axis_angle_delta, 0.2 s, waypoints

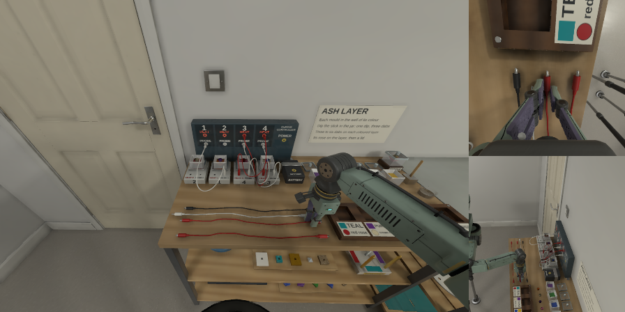R 579 -270 819, 0 -3 -100, -100 -4 0, 10. Base. Camera 243 2 1343, 81 1 -59, 2 -100 0

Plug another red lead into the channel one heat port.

position: 0.6 0.8 3.9; rotation: -0.08 -0.13 0.99 0.5; gripper: 0.0
